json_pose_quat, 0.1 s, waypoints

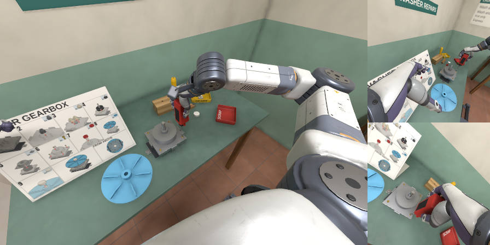R 465 -207 229, -1 1 -100, 98 18 -1, 36, tips 15 21 124, 21 71 125, 5 72 125, -12 69 121, -28 68 109. L 477 280 329, -32 -66 -68, -87 49 -7, 96, tips 15 12 123, 21 -106 124, 4 -106 125, -13 -107 122, -28 -104 102. Base. Head -28 48. Camera 118 -36 595, 59 -31 -74, -47 -88 0
{"right": {"position": [0.465, -0.207, 0.229], "rotation": [0.009, -0.640, -0.768, -0.002], "gripper": 0.036, "thumb": [0.015, 0.021, 0.124], "index": [0.021, 0.071, 0.125], "middle": [0.005, 0.072, 0.125], "ring": [-0.012, 0.069, 0.121], "little": [-0.028, 0.068, 0.109]}, "left": {"position": [0.477, 0.280, 0.329], "rotation": [0.331, 0.448, -0.798, 0.229], "gripper": 0.096, "thumb": [0.015, 0.012, 0.123], "index": [0.021, -0.106, 0.124], "middle": [0.004, -0.106, 0.125], "ring": [-0.013, -0.107, 0.122], "little": [-0.028, -0.104, 0.102]}, "base": [0.000, 0.000, 0.000], "head": [-0.489, 0.840]}

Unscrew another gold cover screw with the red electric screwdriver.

{"right": {"position": [0.465, -0.207, 0.223], "rotation": [0.010, -0.641, -0.768, 0.001], "gripper": 0.022, "thumb": [0.017, 0.054, 0.113], "index": [0.020, 0.052, 0.120], "middle": [0.004, 0.062, 0.122], "ring": [-0.011, 0.065, 0.120]}, "left": {"position": [0.478, 0.280, 0.328], "rotation": [0.331, 0.447, -0.798, 0.231]}, "base": [0.000, 0.000, 0.001], "head": [-0.487, 0.840]}
